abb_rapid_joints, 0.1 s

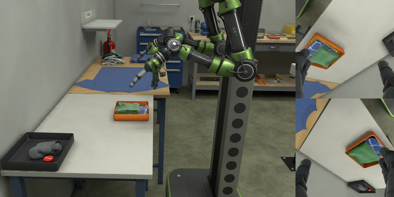R joints -15 -30 139 -36 -63 -115, 399 -195 250, 41 11 -90, -72 65 -25, 126, tips 0 -75 145, 12 74 147, -12 74 147. L joints -15 -29 139 -35 -63 -116, 401 192 249, 41 -12 -90, 73 64 25, 126, tips 0 75 145, 12 -74 147, -12 -74 146. Torso joints 760. Base. Camera 379 1474 686, 0 -93 -37, -100 0 1
T_ROB_R: MoveAbsJ [-15.1,-29.8,138.9,-36.1,-63.0,-115.1], vmax, fine, tool0;
T_ROB_R: g_MoveTo 126.1;
T_ROB_R: Set_thumb [0.0,-75.4,145.4];
T_ROB_R: Set_index [11.5,73.7,146.5];
T_ROB_R: Set_middle [-11.5,74.0,146.8];
T_ROB_L: MoveAbsJ [-15.1,-29.4,138.7,-35.3,-62.7,-115.7], vmax, fine, tool0;
T_ROB_L: g_MoveTo 126.1;
T_ROB_L: Set_thumb [0.0,74.8,145.5];
T_ROB_L: Set_index [11.5,-73.6,146.6];
T_ROB_L: Set_middle [-11.5,-73.6,146.5];
Set_torso [759.9];
Set_base [0.0,0.0,0.0];

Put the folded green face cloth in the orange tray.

T_ROB_R: MoveAbsJ [-15.1,-31.0,139.9,-37.4,-63.2,-113.1], vmax, fine, tool0;
T_ROB_R: Set_thumb [0.0,-75.4,146.0];
T_ROB_R: Set_index [11.5,74.1,146.4];
T_ROB_R: Set_middle [-11.5,74.4,146.7];
T_ROB_L: MoveAbsJ [-14.6,-30.5,139.6,-36.1,-63.2,-114.4], vmax, fine, tool0;
T_ROB_L: Set_thumb [0.0,74.2,145.7];
T_ROB_L: Set_index [11.5,-73.2,147.2];
T_ROB_L: Set_middle [-11.5,-73.2,147.0];
Set_base [0.0,-0.1,0.0];
